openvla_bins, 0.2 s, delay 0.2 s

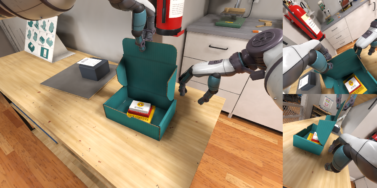R 192 5 557, -18 76 63, -81 -48 35, 50, tips 21 23 153, 30 93 155, 6 93 154. L 6 -160 486, 6 74 67, -48 61 -63, 0, tips 22 -50 151, 30 -67 152, 6 -68 154. Base. Camera 441, -3 -79 -62

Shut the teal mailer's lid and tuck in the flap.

128 128 128 128 128 128 108 128 128 128 128 128 128 128 128 128 126 132 125 149 135 119 0 128 127 128 128 128 128 128 129 128 128 128 128
